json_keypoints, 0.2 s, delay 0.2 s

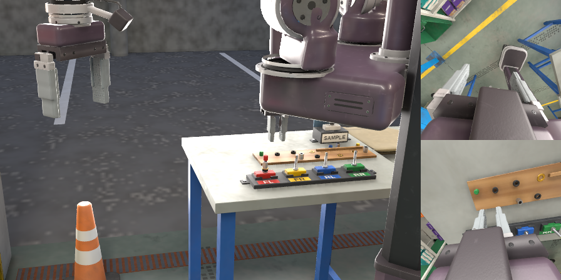R 324 -342 82, 0 0 -100, -72 -70 0, 24. L 324 432 357, 0 0 -100, 0 -100 0, 94. Base. Camera -262 970 562, 50 -80 -33, -85 -53 1
{"right": {"points": [323.3, -342.1, 202.1, 339.3, -326.4, 82.1, 307.8, -357.1, 82.0]}, "left": {"points": [323.7, 432.0, 477.1, 323.5, 374.9, 357.1, 323.5, 488.9, 357.0]}, "base": [0.0, 0.0, 0.000]}

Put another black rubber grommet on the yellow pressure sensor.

{"right": {"points": [333.3, -377.7, 172.9, 349.4, -362.9, 52.8, 317.8, -393.7, 52.9]}, "left": {"points": [323.7, 431.7, 477.0, 323.6, 374.8, 357.0, 323.6, 488.8, 357.0]}, "base": [-0.1, 0.1, 0.000]}
